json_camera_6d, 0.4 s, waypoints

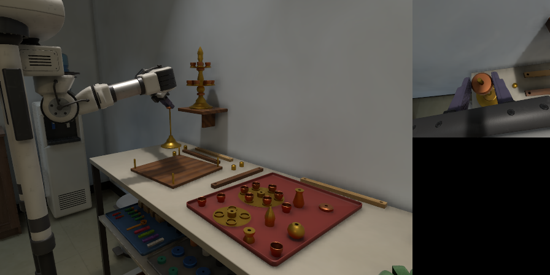R -207 -178 1457, 50 57 65, 71 16 -69, 39. Base. Camera 387, -1 -97 -22
{"arm": {"position": [-0.207, -0.178, 1.457], "rotation": [0.495, -0.804, 0.328, 0.709, 0.155, -0.688], "gripper": 0.039}, "base": [0.000, 0.000, 0.000]}

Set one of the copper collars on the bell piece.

{"arm": {"position": [-0.206, -0.090, 1.477], "rotation": [0.496, -0.804, 0.329, 0.709, 0.156, -0.688], "gripper": 0.027}, "base": [0.000, 0.000, 0.000]}
